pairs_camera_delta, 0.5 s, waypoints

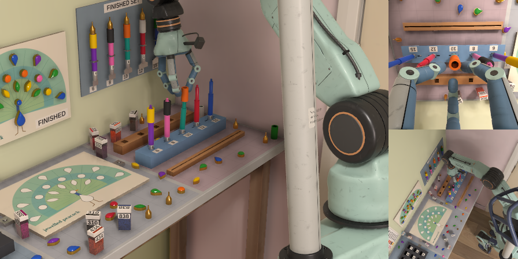R -37 -103 1630, 16 95 27, -92 24 -30, 28, tips 0 -22 146, 19 11 147, -19 11 146. Camera 733, 2 -91 -41

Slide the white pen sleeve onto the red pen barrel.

position x=+34 y=-52 z=+59 rotation rx=+10.2 ry=+2.0 rz=+6.6 grip=+1 thumb thumb_x=+0 thumb_y=+0 thumb_z=+0 index index_x=+0 index_y=+0 index_z=+0 middle middle_x=+0 middle_y=+0 middle_z=+0
